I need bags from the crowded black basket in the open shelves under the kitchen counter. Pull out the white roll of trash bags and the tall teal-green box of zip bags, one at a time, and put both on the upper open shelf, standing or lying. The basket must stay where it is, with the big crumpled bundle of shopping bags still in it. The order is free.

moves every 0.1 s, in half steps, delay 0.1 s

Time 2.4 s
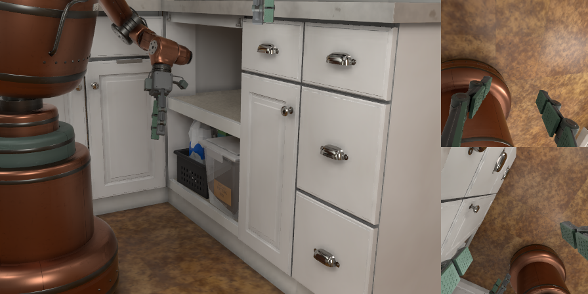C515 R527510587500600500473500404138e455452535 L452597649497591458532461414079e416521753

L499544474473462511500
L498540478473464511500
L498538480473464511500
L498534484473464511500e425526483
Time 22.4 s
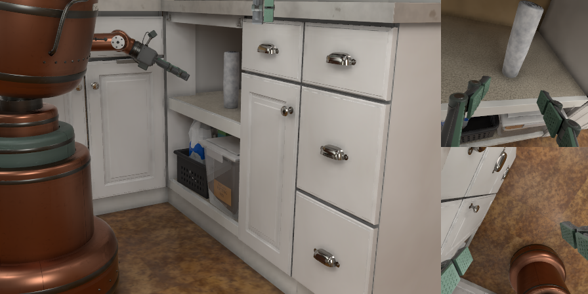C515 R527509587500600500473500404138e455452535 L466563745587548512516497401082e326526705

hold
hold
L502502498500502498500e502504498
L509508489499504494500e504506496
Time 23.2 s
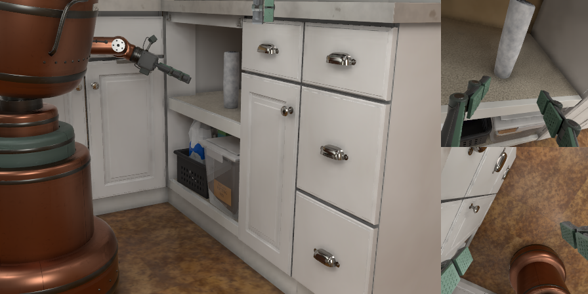C515 R527509587500600500473500404138e455452535 L469567742591541507510494401082e327527705

L520552482497492464500e515516493
L508562499501480466500e515516491
L490574517505468472500e515516491
L473584532508460483500e517516490
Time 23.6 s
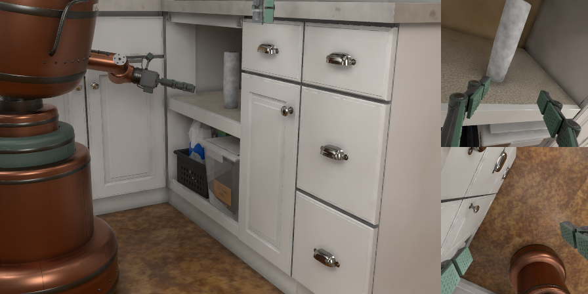C515 R527509587500600500473500404138e455452535 L472576739597520512514491401082e329530704

L456592540509456493500e515516487
L446594541510456503500e513516485
L440590536509458509500e512514483
L447574527507466511500e509512485
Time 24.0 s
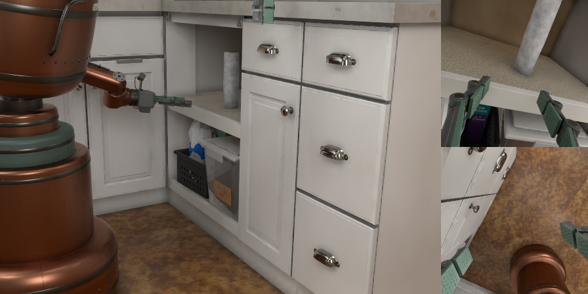C515 R527510587500600500473500404138e455452535 L464594746591515540541496409082e332533703

L460552518505476509500e507508489
Le503504492
hold
L498502500
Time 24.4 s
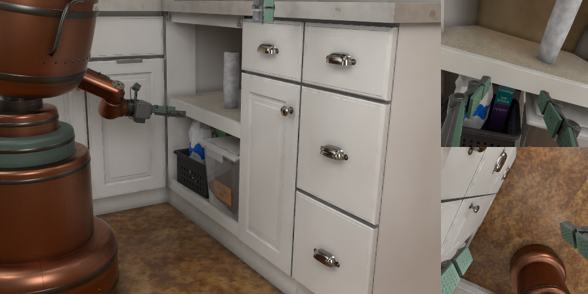C515 R527509587500600500473500404138e455452535 L459600748585517549550500413082e333534702

L498500500500500502500
hold
hold
R500504500 L500502500
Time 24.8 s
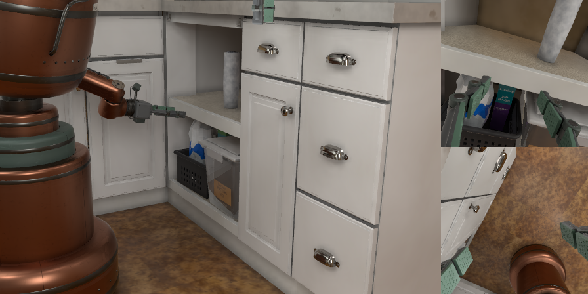C515 R527509587500600500473500404138e455452535 L459600748585518549550500413082e333534701

R500516500e506538499 L500512500e502510502
R500534500e512574497 L498530500e504522504
R500554500500500502500e517602494 L498550500e508534505
R502568498e519612494 L498562500500500502500e511542507
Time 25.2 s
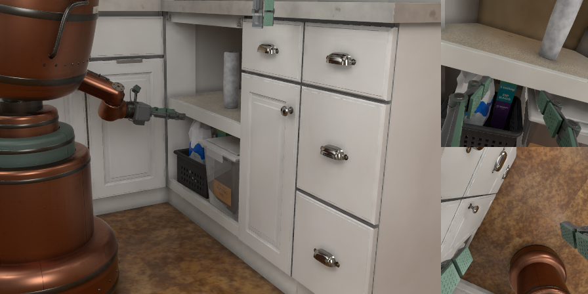C515 R527515587499600500473500404138e456462534 L459605748585518549550500413082e334537702

R502566500e519606494 L498562502e514544505
R500558502e517596492 L498556502e512542505
R500552500e517588492 L500552500e512542503
R498548500e517584492 L500548498e510540503
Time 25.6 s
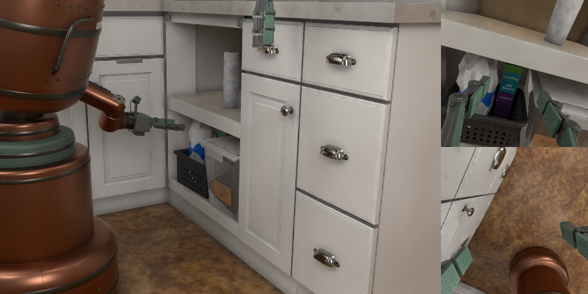C515 R527524587499600500473500404138e459476533 L458614748585519549550501413082e335542702

R498548500e519584494 L502548498e510540503
R500546500e518586496 L502548500e512540503
R498538500e520586498 L502542500500500498500e510538503
R498524500500500500500e518574500 L502530500e504532500
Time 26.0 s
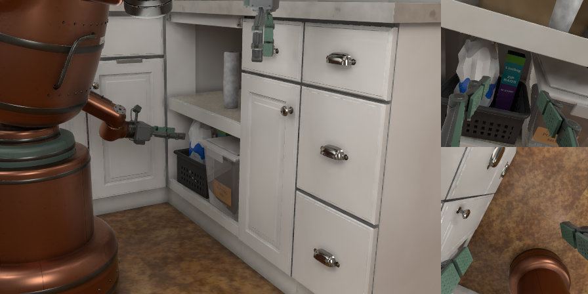C515 R527533587499600500473500404138e462494532 L459624748585519549550501413082e337551703

R498508500e512548503
hold
hold
R498502502500500500500
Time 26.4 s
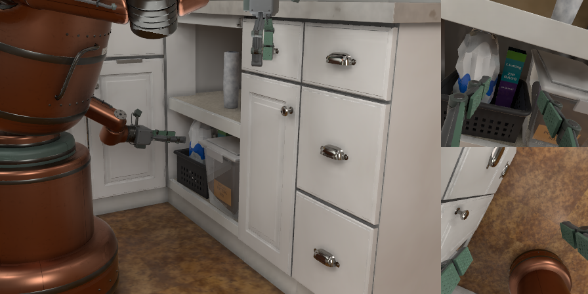C515 R527534587500600500473500404138e464500532 L459625748585518549550500413082e337553703

R500504500
hold
L502500500500500498491
L523500514502500496500
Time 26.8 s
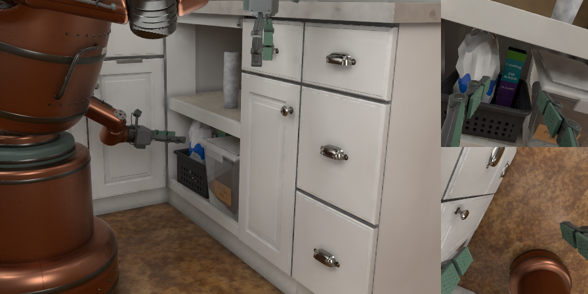C515 R527534587500600500473500404138e464500532 L459625748585518549550500413082e338553703

L547498531503502494500
L568498545505502492500
L577498552505502490500
L578498550505502490500
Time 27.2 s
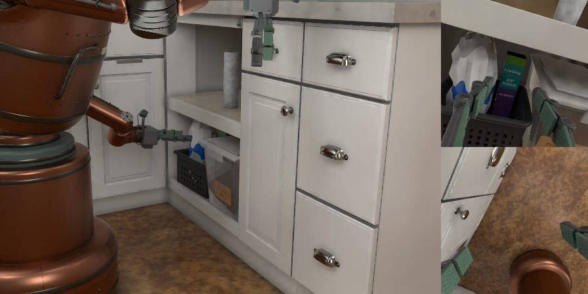C515 R527534587500600500473500404138e464500532 L469625754586513549549500413073e345558708

L576498549505500492500
L572498543505500492500
L570500541505500494500
L569500539505500494500e567524531
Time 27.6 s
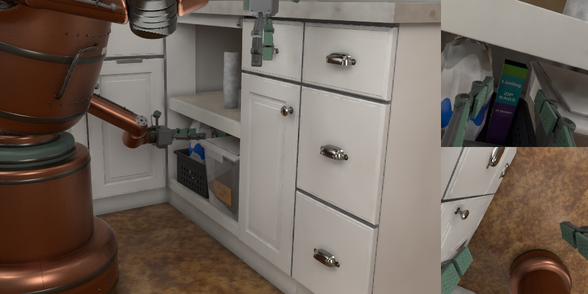C515 R527534587500600500473500404138e464500532 L481625763587507548548500413073e357563714

L569500539505498494500e568522527
L567504535503496494500
L565508532503494494500
L561512530501494494500
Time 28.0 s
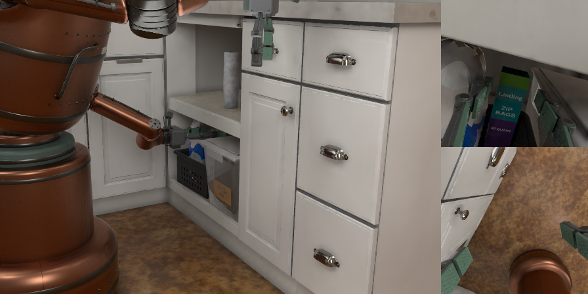C515 R527534587500600500473500404138e464500532 L492625768587503549549500413073e365566718

L559512532500494496500
L559510532
L559504534
L557502534
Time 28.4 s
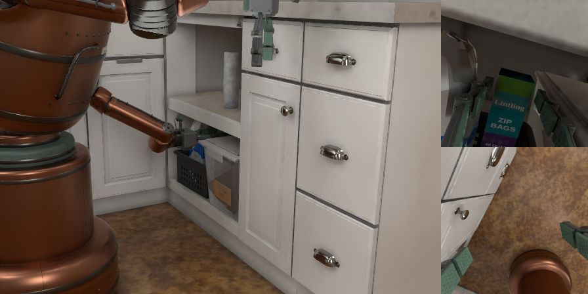C515 R527534587500600500473500404138e464500532 L503627775586501552552500414073e380570720

L551500531
L534500521
L517500510
hold
